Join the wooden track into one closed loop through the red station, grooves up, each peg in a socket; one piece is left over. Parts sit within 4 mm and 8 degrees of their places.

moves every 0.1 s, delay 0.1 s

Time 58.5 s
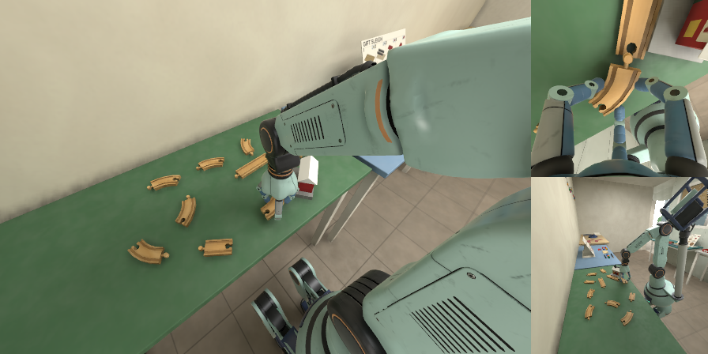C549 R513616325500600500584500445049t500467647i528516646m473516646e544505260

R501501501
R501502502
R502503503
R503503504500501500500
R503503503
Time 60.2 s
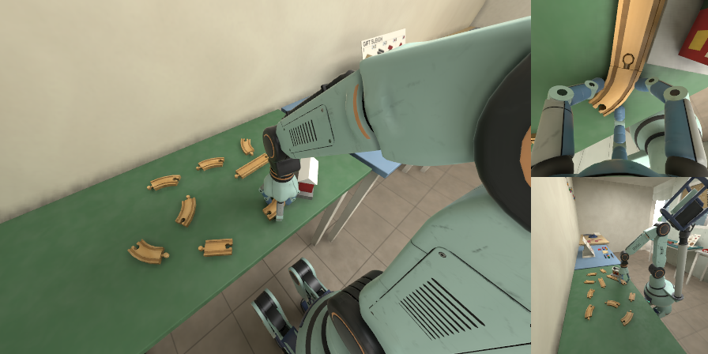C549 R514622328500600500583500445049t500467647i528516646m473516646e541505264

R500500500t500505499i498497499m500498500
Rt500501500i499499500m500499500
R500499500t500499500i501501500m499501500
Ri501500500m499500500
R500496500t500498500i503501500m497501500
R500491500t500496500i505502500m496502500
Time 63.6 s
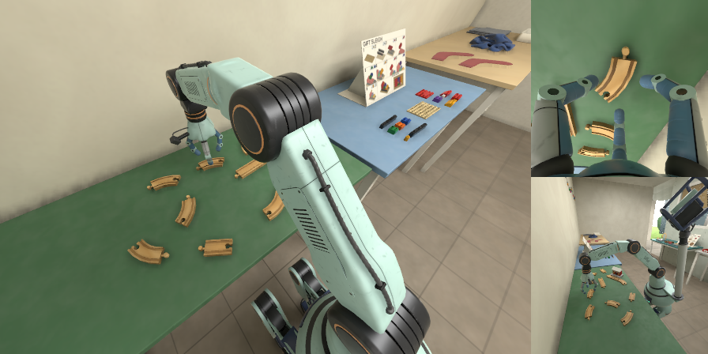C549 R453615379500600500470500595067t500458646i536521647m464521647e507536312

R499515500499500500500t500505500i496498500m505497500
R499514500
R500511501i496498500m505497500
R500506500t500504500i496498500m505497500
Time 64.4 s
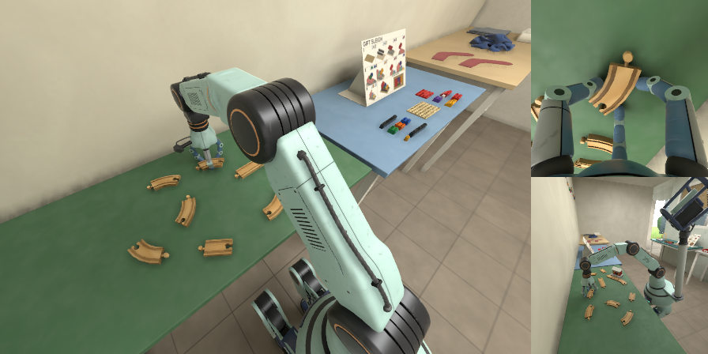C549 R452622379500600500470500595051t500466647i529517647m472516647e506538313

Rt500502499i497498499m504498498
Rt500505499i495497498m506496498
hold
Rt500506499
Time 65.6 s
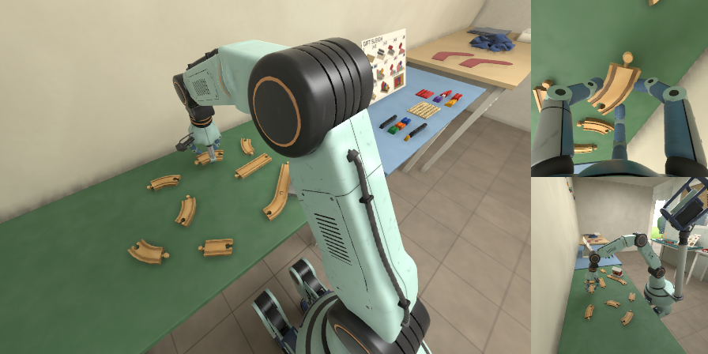C549 R456609374481595525448469579046t500466647i526516646m476515646e522516292

R524500463530458498500i499495499
R524501463525460490500
R523502464519461484500
R523501465516461480500
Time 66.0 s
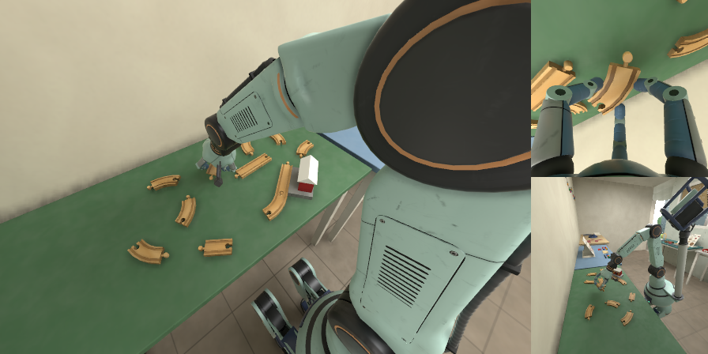C549 R465608358463582544413453516046t500465647i527515646m476514646e537507274

R523501465515461478500m500496499
R523501465515461479500
R523500465515460479500
R522500465514461479500
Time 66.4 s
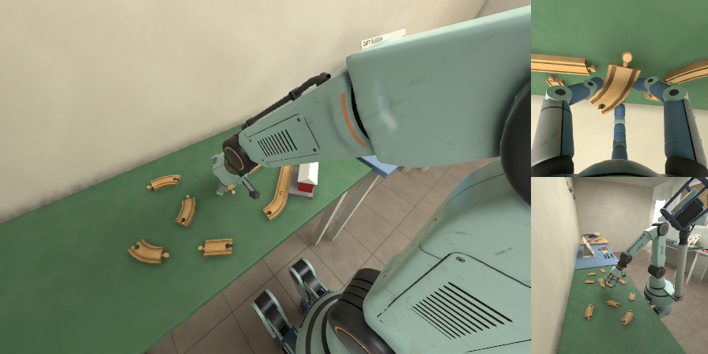C549 R476608342463583542413485453046t500465647i527515646m476514646e548505262

R523500465511460478500
R522501466507459476500
R521504467499457472500
R519508469491457469500
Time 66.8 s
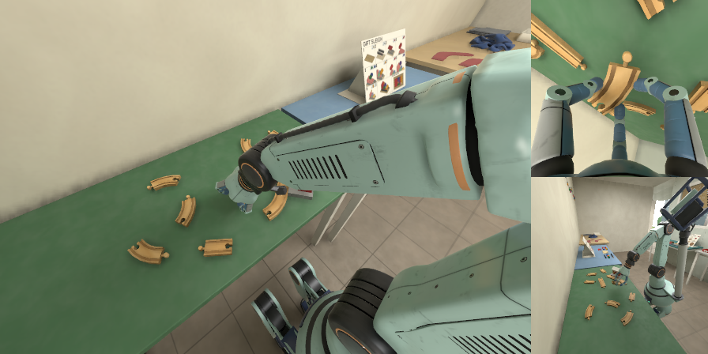C549 R485609326470590533458518411046t500465647i527515646m476514646e556505255

R515512475486462472500
R512516481485468476500
R507513489489480485500
R503508494493491493500
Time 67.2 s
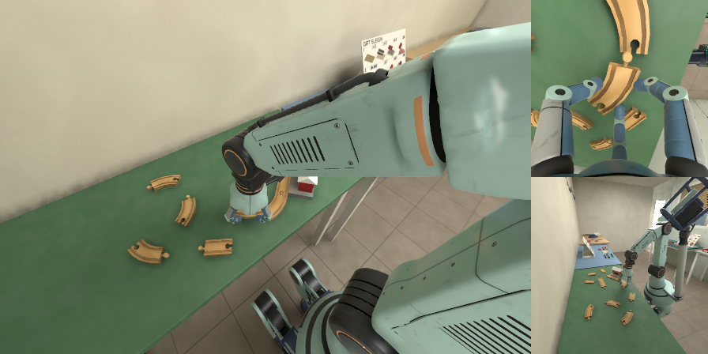C549 R493614315496600505516505401046t500465647i527515646m476514646e549505263

R501503497496497497500
hold
hold
R500500500500500500500
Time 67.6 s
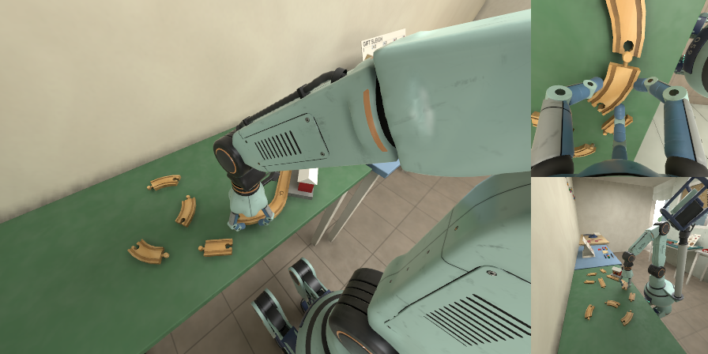C549 R493615314500600500521500402046t500465647i527515646m476514646e547505265

hold
R501502501
R502503502
R503503502
R503503502
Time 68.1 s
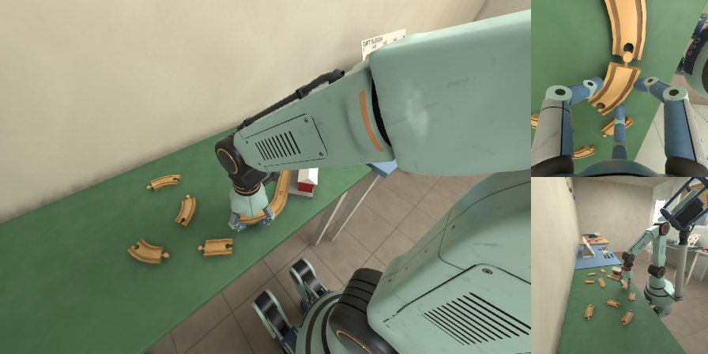C549 R494616314500600500521500402046t500465647i527515646m476514646e547505265

R503504501
R503504501
R502503501
R501504501
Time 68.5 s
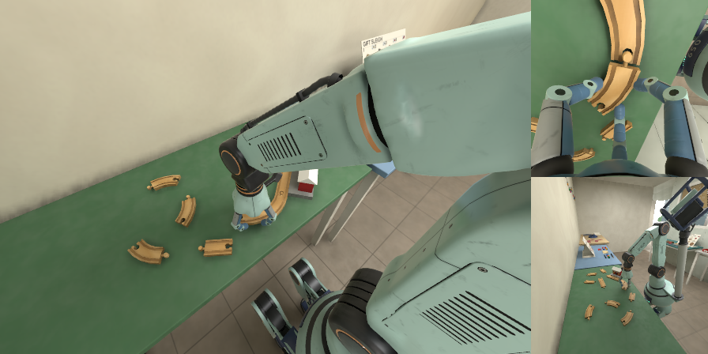C549 R495618315500600500521500402046t500465647i527515646m476514646e546505265

R500505500
R500505500
R500504500
R500504500
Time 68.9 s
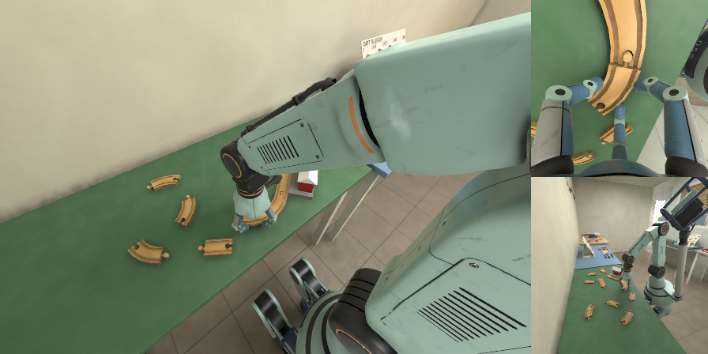C549 R495620315500600500521500402046t500465647i527515646m476514646e545505266

R500504500
R500504500
hold
hold
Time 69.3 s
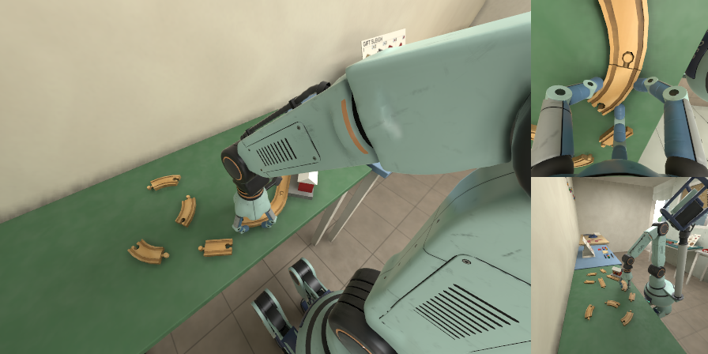C549 R495622315500600500521500402046t500465647i527515646m476514646e544505267

hold
Rt500504499i499498500m500498500
R500499500t500501500i500499500m500499500
Rt500498500i501501500m499501500
Rt500499500i501500500
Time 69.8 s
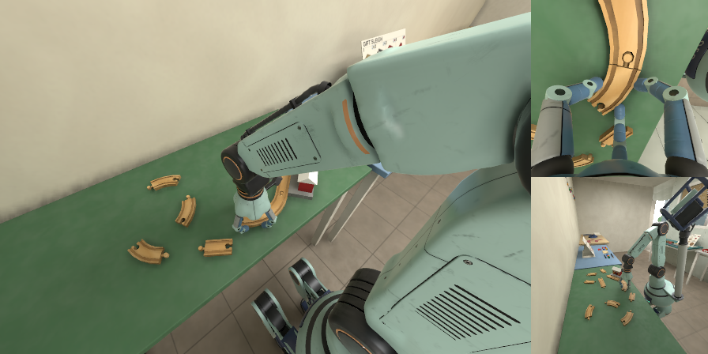C549 R495621315500600500521500402048t500464647i527516646m476515646e544505267

R500496500t500498500i503501500m497501500
R500491500t500496500i505502500m494503500
R499481500502501501500t500493499i507504500m490505500
R496473498504502503500t500496499i506504500
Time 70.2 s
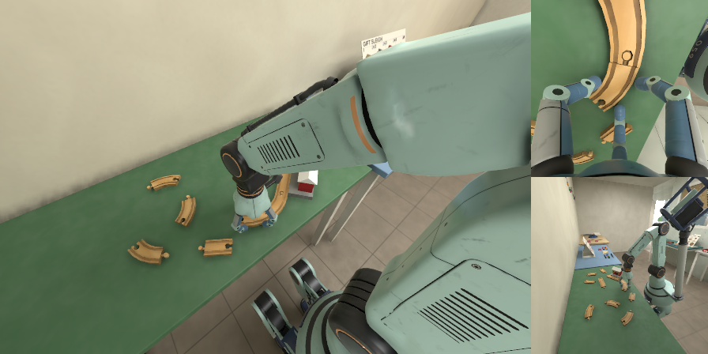C549 R495617315499600501520501402059t500459647i532518646m470517646e547505264

R488474494507503509500
R477481491511505516500t500501500
R467491487513508522500
R459498484512509526500
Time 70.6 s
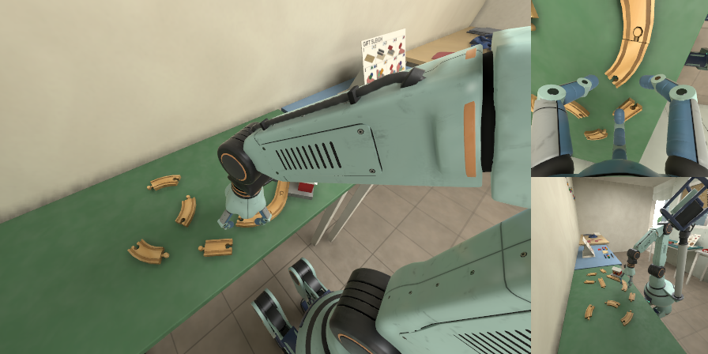C549 R485608312479596518510520403066t500458646i535520646m465520646e560505257

R452500482507509525500
R449500481500509521500
R448501481494508515500
R448501481491507510500
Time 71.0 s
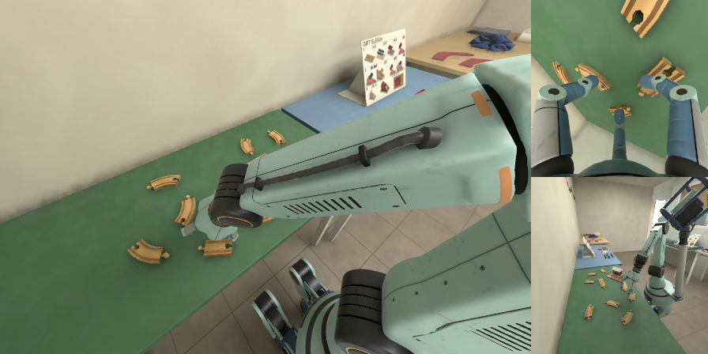C549 R462608305455585526489523403066t500458646i536521646m465520646e559505266

R448500482489508505500
R448501483487508499500
R447502485486509490500
R448504486485509481500
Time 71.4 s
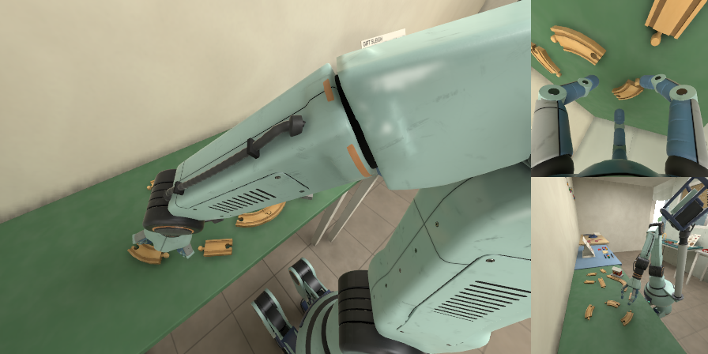C549 R439608298461591516476507403066t500458646i536521646m465520646e538507275

R456508487486508475500
R466510489489507474500
R479508493493505481500
R490506497496502489500
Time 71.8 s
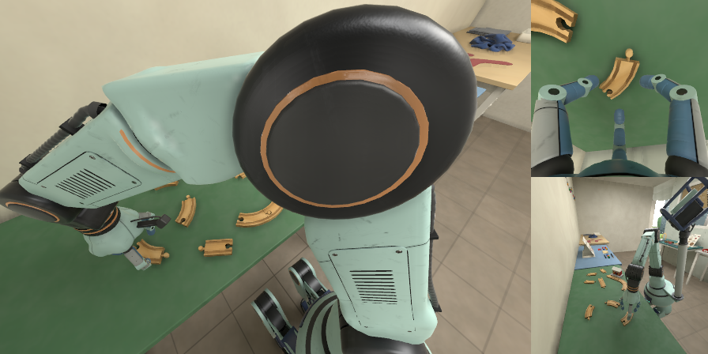C549 R426612293496600502466500406066t500458646i536521646m465520646e509517280

R497503500498501495500
hold
hold
R501504500
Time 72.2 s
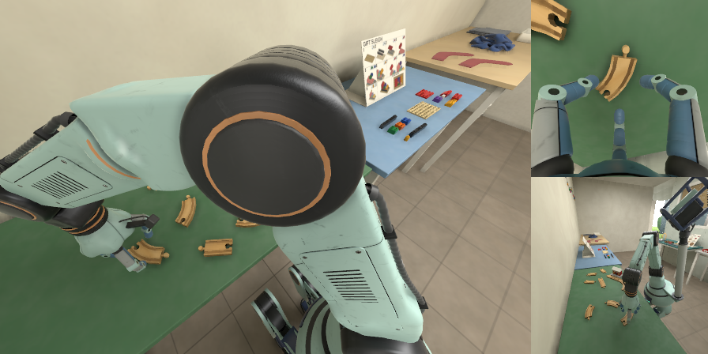C549 R424613293500600500466500406066t500458646i536521646m465520646e505519280

R502510500500499500500
R502514500
R502516499t500505500i496498500m504498500
R501515499
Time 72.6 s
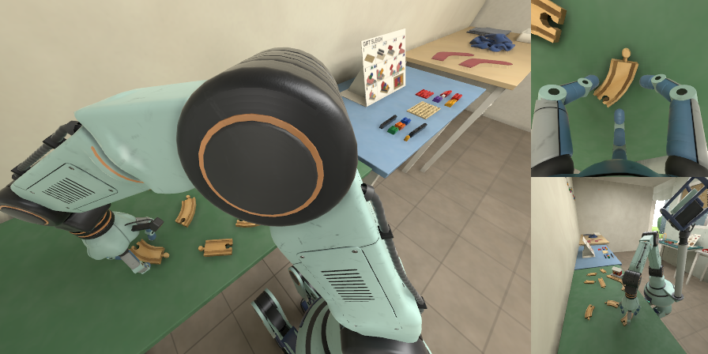C549 R425618292500600500466500406065t500459646i535520646m465520646e504520281

R500512500i496498500
R500506500t500505500i496498500m503498500
R500502500i496498500m503498500
Rt500505500i496498500m503498500
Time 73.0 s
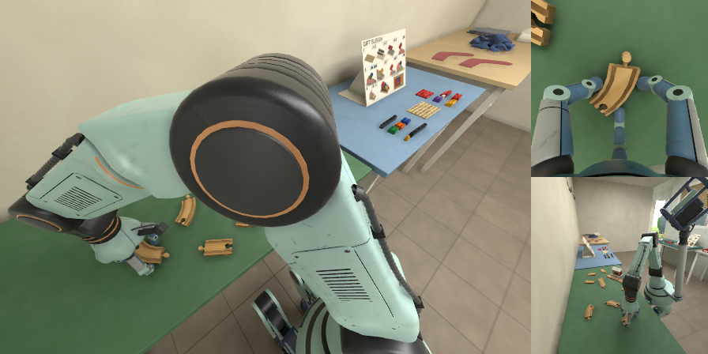C549 R425622292500600500466500406054t500466646i530518646m469518646e503521281

Rt500505500i496498500m503498500
Rt500499500i496497500m499501500
Rt500503499i497497499m503498499
Rt500505498i495496498m506496498
Ri496497498m505497499
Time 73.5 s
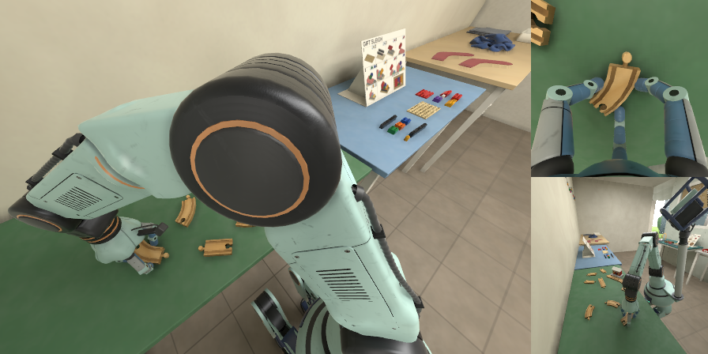C549 R425622292500600500466500406049t500467646i527516646m472517646e503520281

R500499500t500506499
R500496500i497496499
R500491500500500501500m501497500
R501481501501500503500i498495499
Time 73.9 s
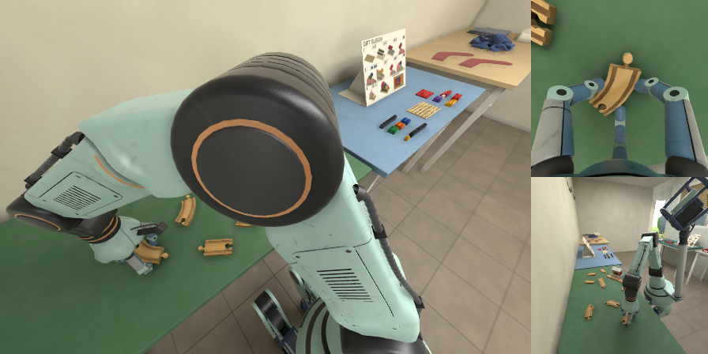C549 R425620292499600500466500406048t500467647i526517646m473517646e504520281

R504473502502500507500
R511473505505502516500
R519479509507503524500
R527489514509504527500
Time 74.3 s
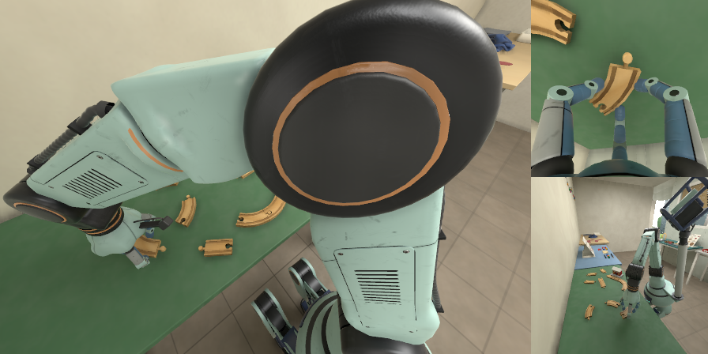C549 R429609295477597508464499407048t500467647i527516646m473516646e522511278

R531497518509505526500
R534500519507505520500
R534500519505506512500
R533500520504506505500
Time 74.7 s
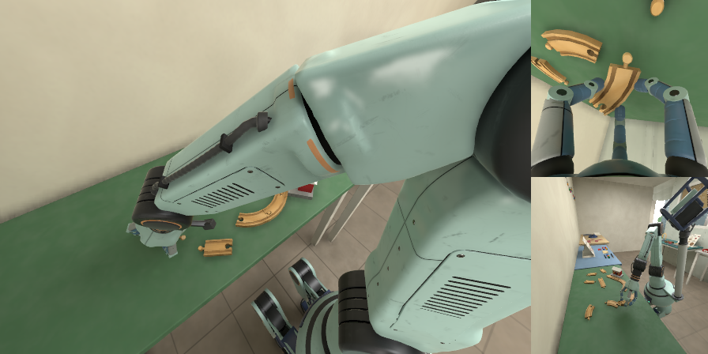C549 R443608303450584521457497410048t500467647i527516646m473516646e544506273

R533500520502506499500i498494499
R533500522500507494500
R533500523497507490500
R531503523493506483500i498495499m500496499
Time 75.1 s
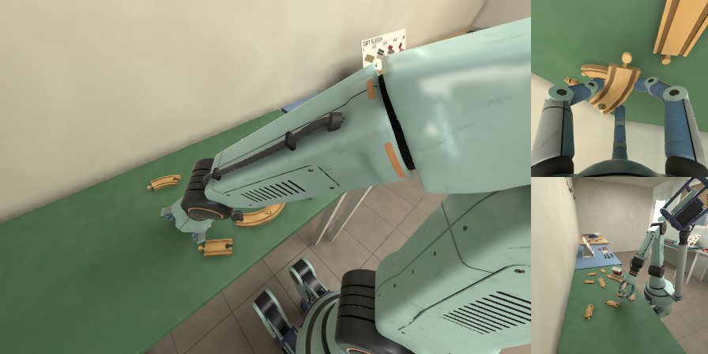C549 R458608313458587525449500414048t500467647i527516646m473516646e551505268

R529508521488506477500
R523513518485505475500
R517516514484504477500
R510513509488502482500
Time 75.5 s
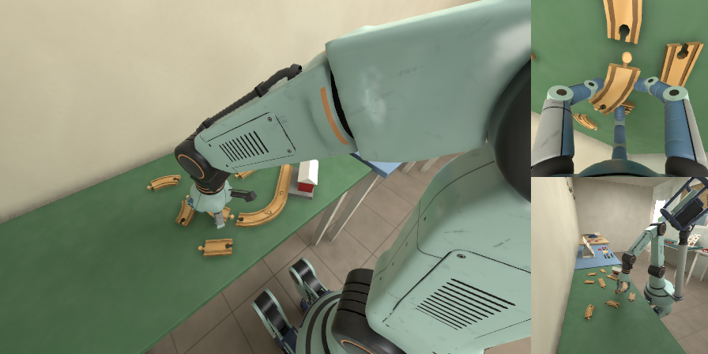C549 R470613320490599507443500418048t500467647i527516646m473516646e539507273

R505508505492501489500
hold
R500501500499500498500
hold
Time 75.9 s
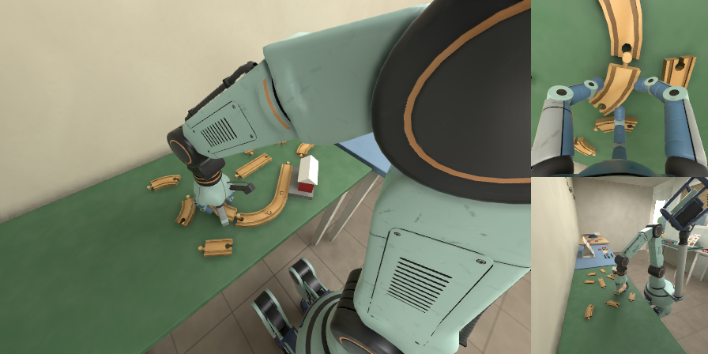C549 R472616321500600500442500418048t500467647i527516646m473516646e533508278

hold
R500500500
R501502500t500506498i498496499m499497500
R503504500
R503505500
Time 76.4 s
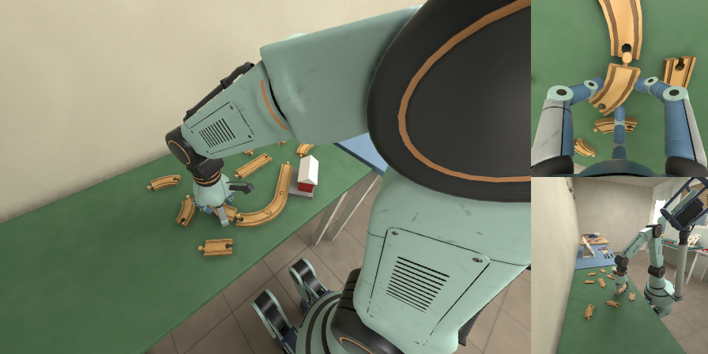C549 R472616321500600500442500418048t500466647i527516646m472516646e533508278

R503505499
R502505499
R501504500
R500504500
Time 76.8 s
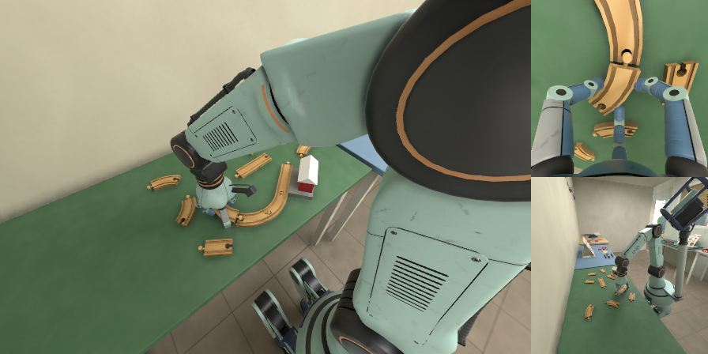C549 R473618320500600500442500418048t500467647i527516646m472516646e533508278

R500505500
R500505500
R501505500
R501504500
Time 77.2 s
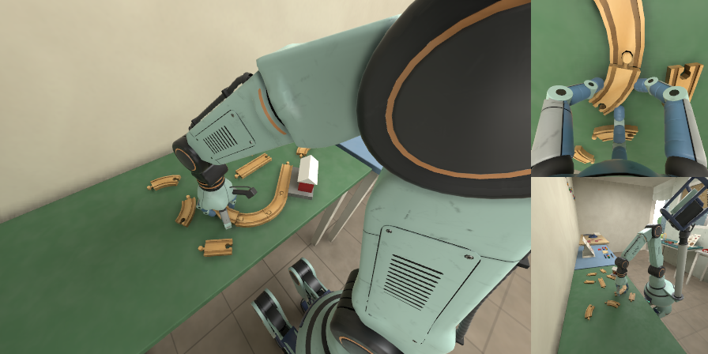C549 R473620320500600500442500418049t500466647i527516646m472516646e532509279

R500503500
R500502500
hold
hold
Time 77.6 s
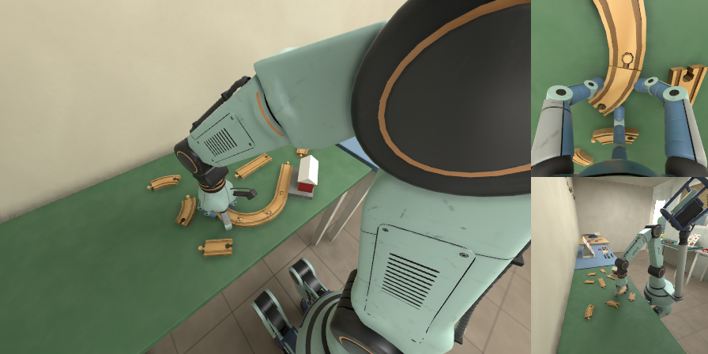C549 R473622320500600500442500418049t500467647i527516646m472516646e531509279

Rt500504499i499497500m500498500
R500499500t500501500i500499500m500499500
Rt500499500i501501500m499501500
R500499500i501500500
R500496500t500498500i503501500m497501500
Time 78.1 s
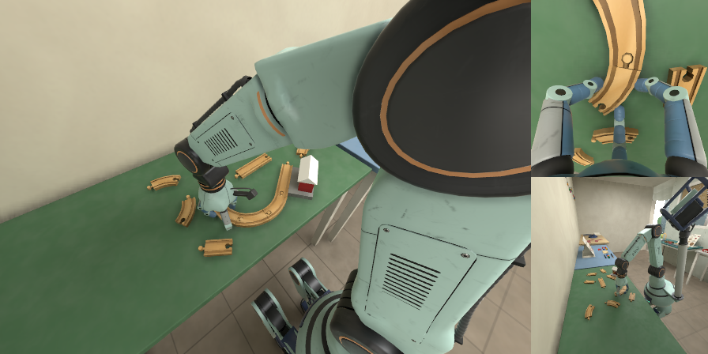C549 R473621320500600500442500418051t500465647i528517646m471517646e532509279

R500491500t500496500i504502500m495502500
R499481500502501502500t500493500i507504500m494504500
R497474501504504506500t500495499i506503500
R491475506508514514500
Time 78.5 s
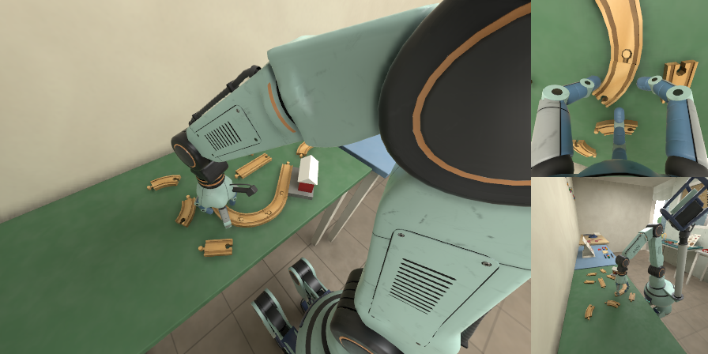C549 R472614321496600503440500420064t500459647i533520646m466520646e537507275

R483481511511523521500
R475489515510530526500
R471497518507534529500
R466501521500537529500
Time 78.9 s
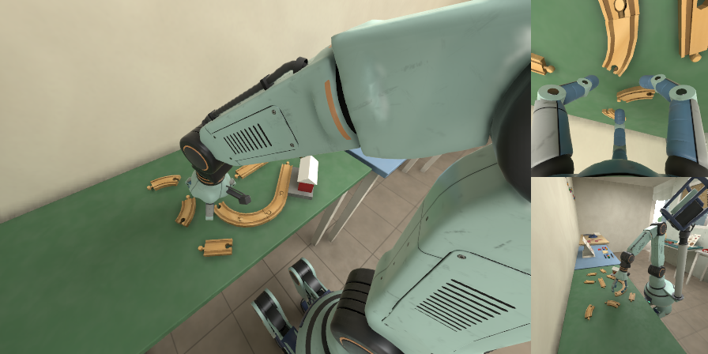C549 R462608328468591526414483451066t500458646i535520646m465521646e543506270

R461501524493538528500
R459501526488538524500
R458500526483538521500
R458500526479538517500
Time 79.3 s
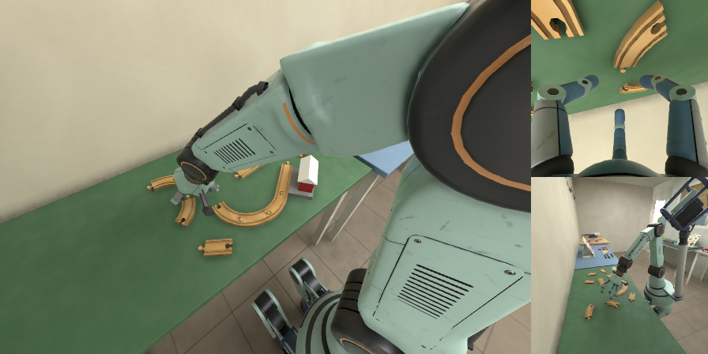C549 R444608339455582535415449510066t500458646i535520646m465521646e533508277

R458500527477538512500
R459501527475538504500
R460503526472538495500
R465505522473534489500
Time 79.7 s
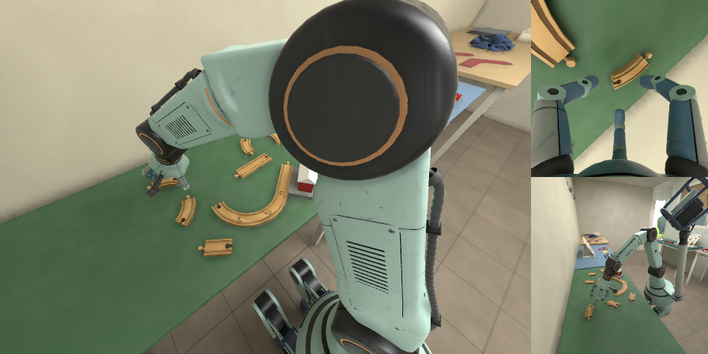C549 R426609351469592525443461573066t500458646i535520646m465521646e513519291

R474508517478526486500
R480509513482522485500
R486508509487516487500
R492506505492509490500
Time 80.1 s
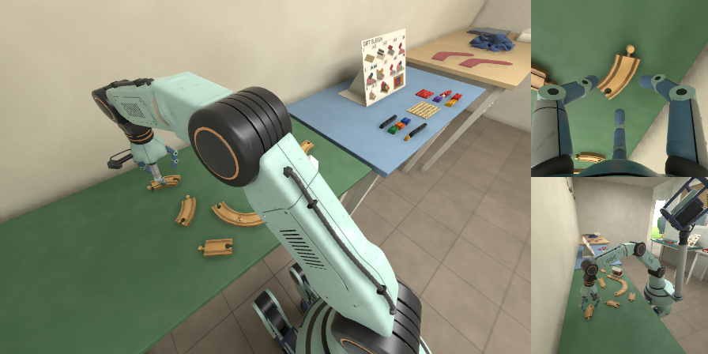C549 R418613356495600503468495595066t500458646i535520646m465521646e492541304

R497503503496504494500
hold
hold
hold
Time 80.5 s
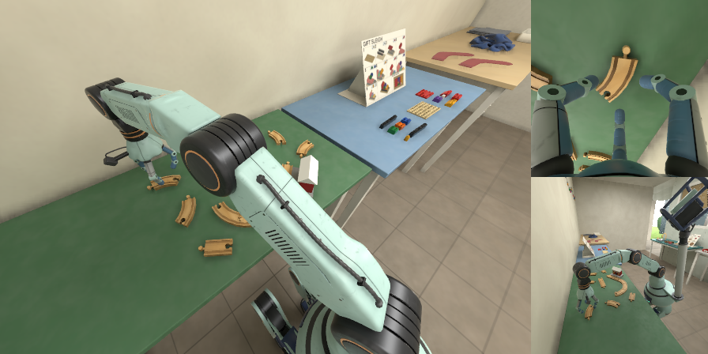C549 R417613357500600500472500596066t500458646i535520646m465521646e488548307

R499504500
R498509499
R498513499500499500500
R498515499t500504500i496498500m503498500
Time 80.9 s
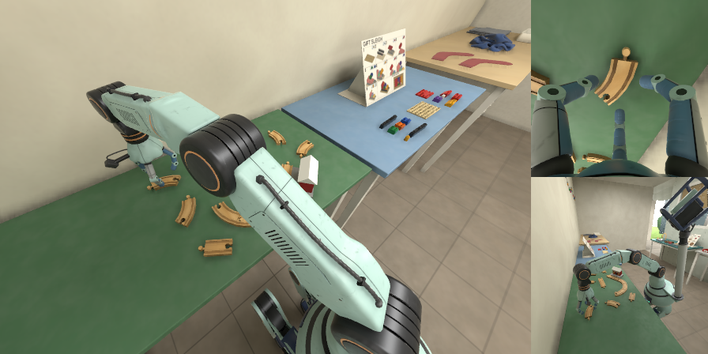C549 R417617357500600500471500596066t500458646i535520646m465521646e488548307

R499514500
R499511500i496498500
R500506500t500504500i496498500m503498500
R500502500i496498500m503498500
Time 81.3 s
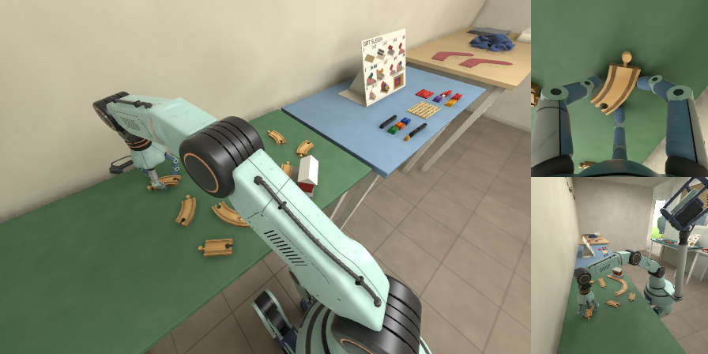C549 R416622356500600500471500596058t500463646i531518646m468519646e487549307

Rt500504500i496497500m503498500
R500500500t500504500i496497500m503498500
Ri496497500m503498500
Rt500499500i501500500m500500501
Rt500502499i496497498m503498499
Rt500504499i494496498m505497499
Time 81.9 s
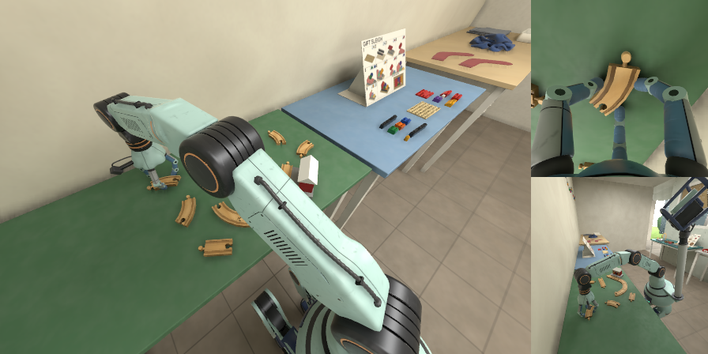C549 R416622356500600500471500596051t500465646i528516647m471517647e487549307

Rt500505499
R500496500t500505499i496497499
R500491500501500501500i497496499m501498499
R502481499503498503500t500505499
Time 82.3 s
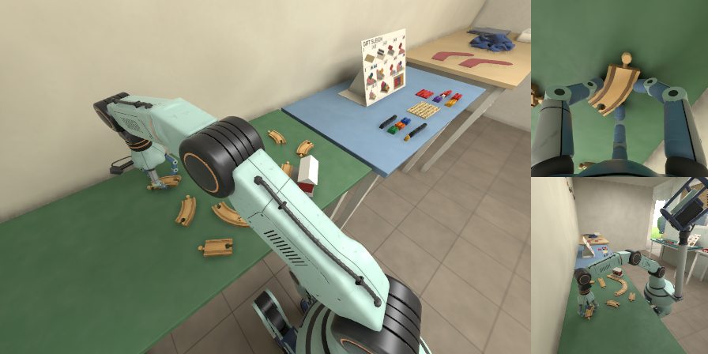C549 R416621356500600500471500596047t500466646i525516646m474516646e488548306

R504473498505496506500
R509474497509492511500
R514482495514487515500i498495499m500498500
R521487492518483517500
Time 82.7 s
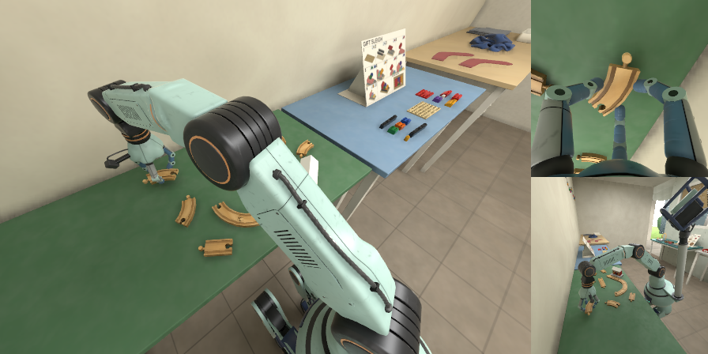C549 R419611356487599511463485592047t500466646i525516646m474516645e500530299

R529494489523477516500
R535499487526473513500
R538501486524471505500
R539501486521471495500
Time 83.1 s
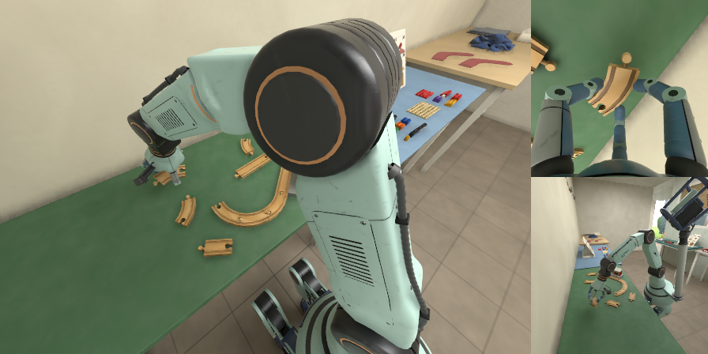C549 R431608352459585533441447561047t500466646i525516646m474516646e522513285

R538501487515472487500i498494499m500498500
R537502488508472479500
R537505489500470472500
R532509491492471468500
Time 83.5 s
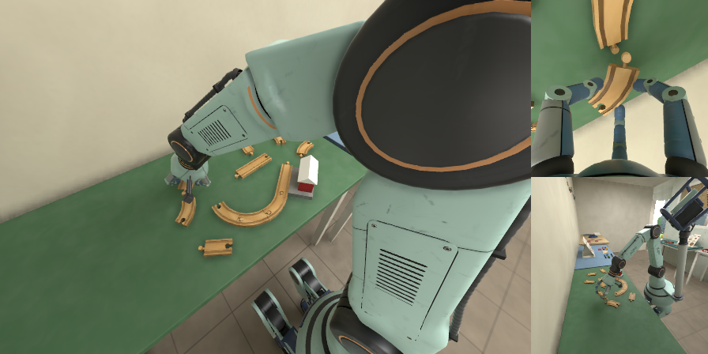C549 R448609346464588531412457518047t500466646i526515646m474516646e530509280

R525514493487474470500
R519516495485479474500
R512513497487487482500
R505507498492494490500i498496499m499497500
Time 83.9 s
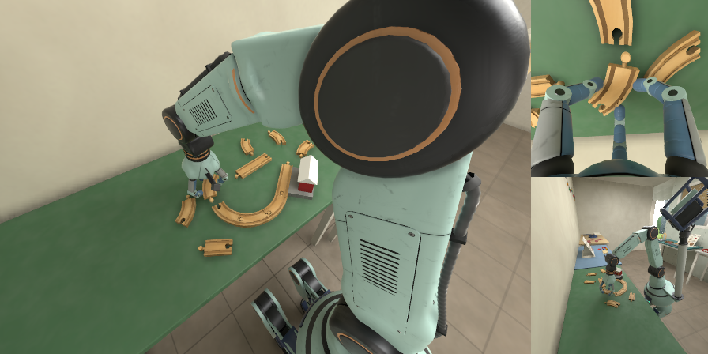C549 R459614342494600506401495487047t500466646i526515646m474516646e522514288

R501503499496498495500
hold
hold
hold
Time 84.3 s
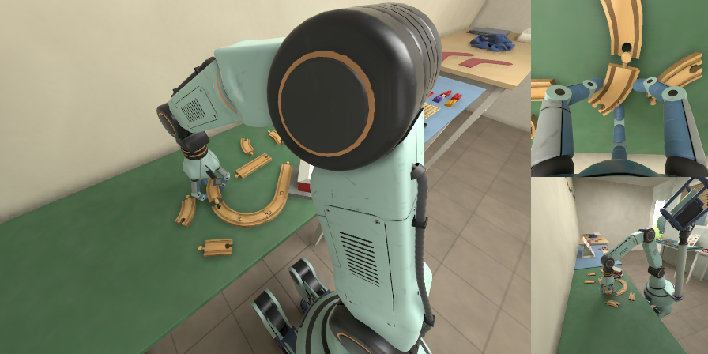C549 R460616341500600500401500484047t500466646i526515646m473515646e520516290

hold
R500501499
R501503498500499500500
R501504497500498500500
R501503497500498500500
